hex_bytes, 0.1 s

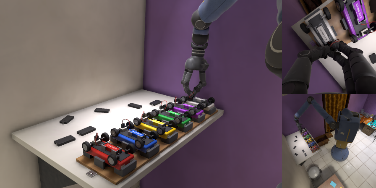R 262 347 1123, -5 100 -7, -95 -7 -29, 0, tips 0 -8 174, 15 17 178, -15 3 175. Base. Camera 1231, 1 31 95, 100 -3 0

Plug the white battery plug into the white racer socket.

800800800800800800FF6800800800800800800800800800800800800
